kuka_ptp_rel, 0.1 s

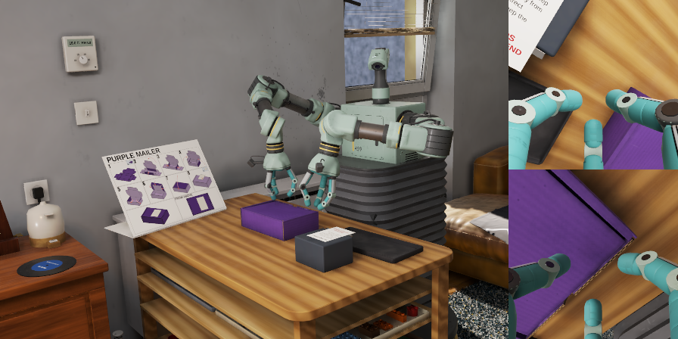R joints 118 14 -124 95 -80 77 30, 482 -57 846, -7 -1 -100, -97 -23 6, 50, tips 0 -32 147, 29 17 146, -29 17 147. L joints 94 46 -82 100 -127 103 -2, 567 228 880, 27 -11 -96, 87 -40 29, 26, tips 0 22 146, 18 -10 146, -18 -10 146. Torso joints 207. Base. Camera 1606 1416 1312, -56 -81 -20, -81 58 -6

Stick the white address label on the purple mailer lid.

R: PTP_REL {A1 -0.18, A2 0.50, A3 -0.04, A4 -1.13, A5 -0.52, A6 0.89, A7 -8.56}
R: GRIP(42.4)
R: SET_thumb({thumb_x 0.0, thumb_y 2.4, thumb_z -0.9})
R: SET_index({index_x -2.9, index_y -1.5, index_z -1.0})
R: SET_middle({middle_x 2.9, middle_y -2.0, middle_z -1.0})
L: PTP_REL {A1 -0.78, A2 3.56, A3 -0.93, A4 5.03, A5 -3.66, A6 -3.19, A7 -1.75}
L: GRIP(16.3)
L: SET_thumb({thumb_x 0.0, thumb_y -4.1, thumb_z -1.8})
L: SET_index({index_x -5.4, index_y 2.8, index_z -2.6})
L: SET_middle({middle_x 5.1, middle_y 2.7, middle_z -2.5})
